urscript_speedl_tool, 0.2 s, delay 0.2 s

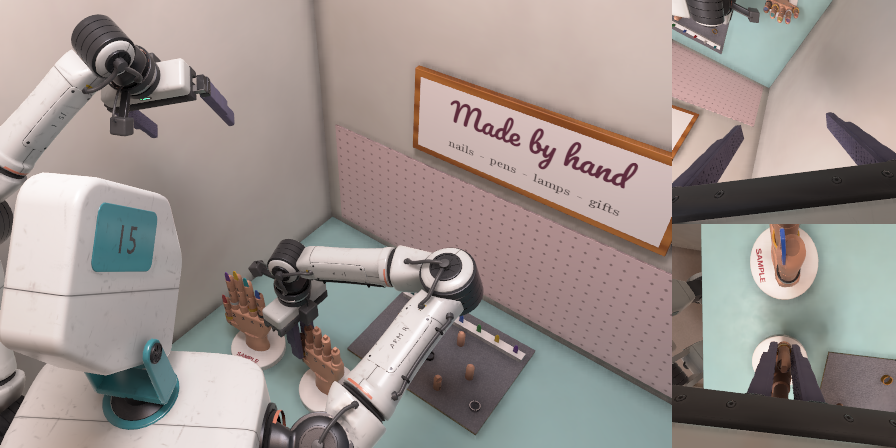R -129 1026 738, 0 100 0, 66 0 75, 21. L -280 551 862, 15 82 55, -99 15 4, 128. Base. Camera 1930, -4 68 73, 100 6 0

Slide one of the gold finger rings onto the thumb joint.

speedl(in_tool([0.000, 0.000, 0.000, 0.00, 0.00, 0.00]), a=5) # right
rq_move(184) # right
speedl(in_tool([0.000, 0.000, 0.000, 0.00, 0.00, 0.00]), a=5) # left
rq_move(0) # left
set_base([0.000, 0.000, 0.00])
